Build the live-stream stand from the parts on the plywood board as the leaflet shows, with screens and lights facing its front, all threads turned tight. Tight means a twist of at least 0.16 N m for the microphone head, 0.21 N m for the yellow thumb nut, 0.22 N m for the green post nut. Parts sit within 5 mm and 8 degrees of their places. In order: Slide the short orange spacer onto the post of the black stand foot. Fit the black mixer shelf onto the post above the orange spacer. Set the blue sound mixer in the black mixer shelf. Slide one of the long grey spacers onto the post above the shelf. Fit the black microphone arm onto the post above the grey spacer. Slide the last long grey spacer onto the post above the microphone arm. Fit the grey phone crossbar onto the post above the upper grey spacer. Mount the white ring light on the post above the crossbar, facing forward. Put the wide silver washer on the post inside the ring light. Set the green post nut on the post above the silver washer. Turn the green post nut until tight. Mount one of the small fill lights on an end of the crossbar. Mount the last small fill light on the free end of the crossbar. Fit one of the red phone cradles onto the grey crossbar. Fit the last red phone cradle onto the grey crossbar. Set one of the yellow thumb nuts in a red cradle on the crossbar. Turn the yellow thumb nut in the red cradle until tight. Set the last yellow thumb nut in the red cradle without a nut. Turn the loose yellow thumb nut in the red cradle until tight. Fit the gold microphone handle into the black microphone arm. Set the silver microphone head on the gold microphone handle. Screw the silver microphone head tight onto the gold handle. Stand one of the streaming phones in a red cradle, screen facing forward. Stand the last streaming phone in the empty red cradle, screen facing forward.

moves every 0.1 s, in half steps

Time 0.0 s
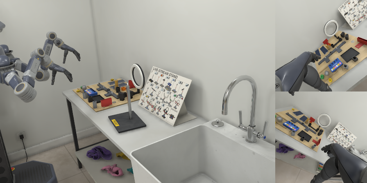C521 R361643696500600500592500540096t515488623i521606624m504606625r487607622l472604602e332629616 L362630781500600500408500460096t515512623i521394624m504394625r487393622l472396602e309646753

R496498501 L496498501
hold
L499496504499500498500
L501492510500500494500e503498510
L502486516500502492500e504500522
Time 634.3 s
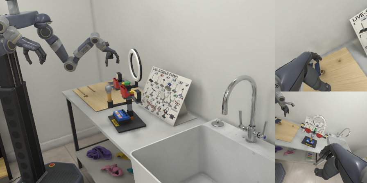C521 R362583601497598517598500518040t515519625i521575625m504574625r487575621l472577610e277580578 L441636761499600500425500434085t515503624i523403625m506403625r490459566l478461560e363632765

hold
R498502501 L498500501
R499508502e502508499 L499508502e500508500
R497516503e502518499 L499518502e502518499
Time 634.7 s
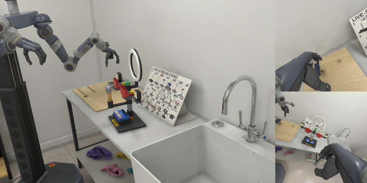C521 R362584600497598517598500517040t515519625i521575625m504574625r487575621l472577610e277581578 L441636760499600500425500434085t515503624i523403625m506403625r490459566l478461560e363633764

R497526503e502528499 L499528502e502530499
R499534502e502536499 L499536502e502538499
R499544502e502544499 L498544501e498542501
R498552501e501550502 L498552501e493544498
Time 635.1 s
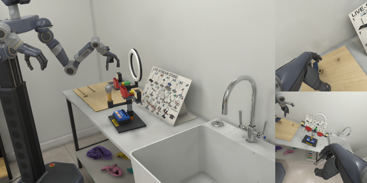C521 R362592601497598517598500517040t515519625i521575625m504574625r487575621l472577610e277589579 L441645760499600500425500434085t515503624i523403625m506403625r490459566l478461560e363641764

R498546501e501546502 L497548503e496542499
R497538503e500540500 L497540503e500540500
R497538503e502538499 L498538501e502540499
R499540502e502540499 L498540501e502540499
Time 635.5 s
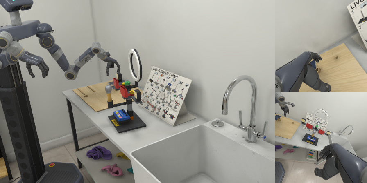C521 R361602601497598517598500517040t515519625i521575625m504574625r487575621l472577610e277599579 L441655761499600500425500434085t515503624i523403625m506403625r490459566l478461560e362650764

R499540502e502540499 L499540502e500540500
R499538502e502538499 L499538502e502538499
R499536502e502538499 L498536501e502538501
R498538501e502538499 L498538501e502538501
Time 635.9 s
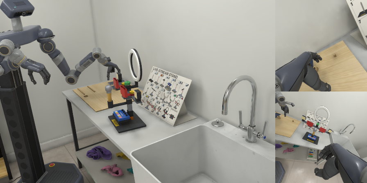C521 R362611601497598517598500517040t515519625i521575625m504574625r487575621l472577610e277608579 L441664760499600500425500434085t515503624i523403625m506403625r490459566l478461560e362659764

R496536501e502538499 L499538502e502540499
R497538503e502540499 L499540502e502540499
R499540502e502540499 L498540501e500540500
R499540502e502540499 L499540502e500540500
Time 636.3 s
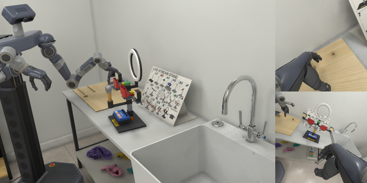C521 R361620601497598517598500517040t515519625i521575625m504574625r487575621l472577610e277617579 L441673760499600500425500434085t515503624i523403625m506403625r490459566l478461560e362668764

R499538502e502540499 L499538502e502540499
R499538502e502540499 L499540502e502540499
R498538501e502540499 L498540501e500540500
R498538501e502538499 L498538501e502538501
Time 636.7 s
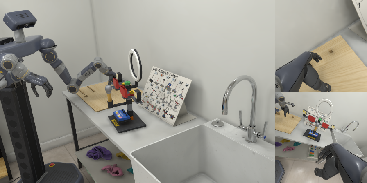C521 R362629601497598517598500517040t515519625i521575625m504574625r487575621l472577610e277626579 L441682761499600500425500434085t515503624i523403625m506403625r490459566l478461560e362677764

R499538502e500538500 L498538501e502538501
R499538502e502538499 L499538502e502540499
R497532503e501534498 L499532502e504538501
R496522501e503526497 L498522501e509532504
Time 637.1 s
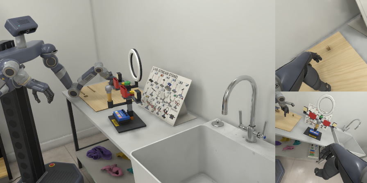C521 R361638601497598517598500518040t515519625i521575625m504574625r487575621l472577610e277634579 L441690761499600500425500434085t515503624i523403625m506403625r490459566l478461560e363686764

R498512501 L498512501e507518502
L499504502
hold
hold
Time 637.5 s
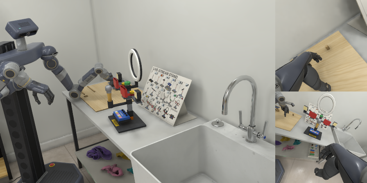C521 R361639601497598517598500517040t515519625i521575625m504574625r487575621l472577610e277636578 L441691761499600500425500434085t515503624i523403625m506403625r490459566l478461560e363688765

hold
L495498520500496500500
L492496539500490500500
L493494564500484500500
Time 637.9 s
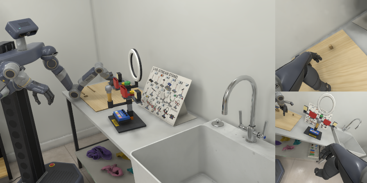C521 R361639601497598517598500517040t515519625i521575625m504574625r487575621l472577610e277636578 L440691766499600500428500431085t515503624i523403625m506403625r490459566l478461560e363688765

L491492581500476500500
L492490591500470500500
L493490593500466500500
L492490591499462498500
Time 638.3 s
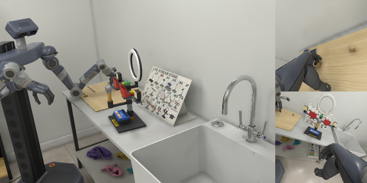C521 R361639601497598517598500517040t515519625i521575625m504574625r487575621l472577610e277636578 L439689786499600500447499415085t515503624i523403625m506403625r490459566l478461560e364687769

L490490586500462500500
L491490579502464499500e515482525
L492490577502464499500
L492492577500462500500
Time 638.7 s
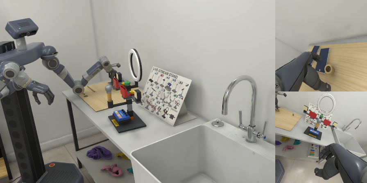C521 R361639601497598517598500517040t515519625i521575625m504574625r487575621l472577610e277636578 L437687804500600500473500404085t515503624i523403625m506403625r490459566l478461560e367683774

L492492577500462500500
L492490577502464499500
L492490577502464499500
L493492579500464500500
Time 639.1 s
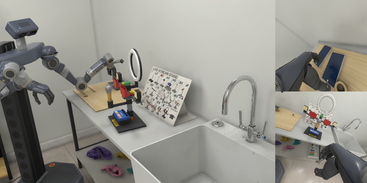C521 R362639601497598517598500517040t515519625i521575625m504574625r487575621l472577610e277636578 L436685821500600500501500400085t515503624i523403625m506403625r490459566l478461560e372678778

L491492579500464500500
L491494579502466499500
L492496577502470499500
L494502568502474499500
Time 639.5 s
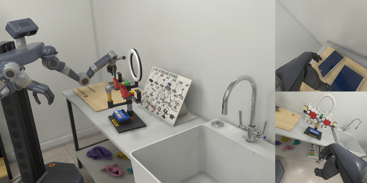C521 R362639601497598517598500517040t515519625i521575625m504574625r487575621l472577610e277636578 L435684838500600500526500403085t515503624i523403625m506403625r490459566l478461560e377670784

L494510560502478499500
L492518548500484500500
L494522537499488498500
L496528524501490498500
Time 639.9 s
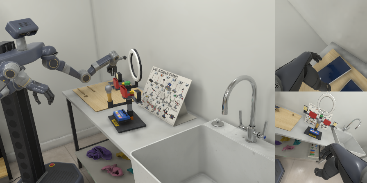C521 R362639601497598517598500517040t515519625i521575625m504574625r487575621l472577610e277636578 L434688847500600499536499407085t515503624i523403625m506403625r490459566l478461560e379665787

L497528511502492499500e495500505
L499518502
hold
hold
hold
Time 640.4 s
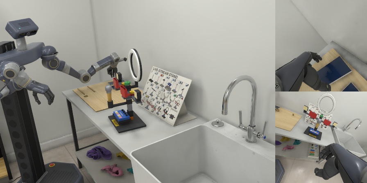C521 R362639601497598517598500517040t515519625i521575625m504574625r487575621l472577610e277636578 L434692849500600500539500408085t515503624i523403625m506403625r490459566l478461560e378665788

hold
L501508502
L505518503
L509524502
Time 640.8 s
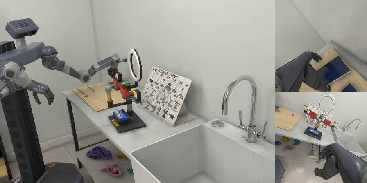C521 R362639601497598517598500517040t515519625i521575625m504574625r487575621l472577610e277636578 L435695849500600500539500408085t515503624i523403625m506403625r490459566l478461560e379665788

L509528502
L506526500
L504524501
L502520499
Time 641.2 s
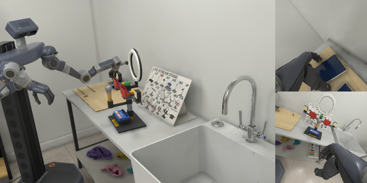C521 R362639601497598517598500517040t515519625i521575625m504574625r487575621l472577610e277636578 L436701849500600500539500408085t515503624i523403625m506403625r490459566l478461560e379665787

L500514500
L498508501
hold
Lm501500501
Lt500496500i500505500m501505501
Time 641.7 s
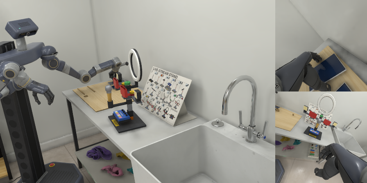C521 R361639601497598517598500517040t515519625i521575625m504574625r487575621l472577610e277636578 L436701849500600501539501408085t515503624i523403625m506404625r490459566l478461560e379665787

Lt500495500i500506500m501506501
Li500506500
L498506499498500499500t499496500i500506500m500505500
Lt499495500i500506500m500505500
